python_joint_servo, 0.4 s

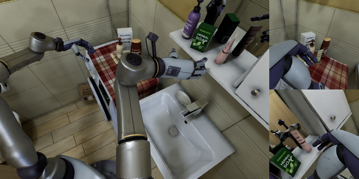R joints -36 26 80 -89 78 166, 627 -174 483, 93 0 -37, 0 -100 0, 100, tips 16 -7 137, 28 109 138, 6 110 138, -17 110 134. L joints 25 18 87 -136 -42 152, 596 334 264, 18 -69 -70, -97 -25 0, 56, tips 16 -15 137, 26 -87 138, 6 -88 138, -15 -88 134. Camera 185 -204 863, 48 27 -84, 51 -86 1
right.servo_j([-0.632, 0.453, 1.393, -1.553, 1.355, 2.905])
right.gripper.move(0.100)
right.move_thumb(0.016, -0.007, 0.137)
right.move_index(0.028, 0.109, 0.138)
right.move_middle(0.006, 0.110, 0.138)
right.move_ring(-0.017, 0.110, 0.134)
left.servo_j([0.433, 0.317, 1.522, -2.381, -0.741, 2.660])
left.gripper.move(0.056)
left.move_thumb(0.016, -0.015, 0.137)
left.move_index(0.026, -0.087, 0.138)
left.move_middle(0.006, -0.088, 0.138)
left.move_ring(-0.015, -0.088, 0.134)

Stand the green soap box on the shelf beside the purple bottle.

finish()
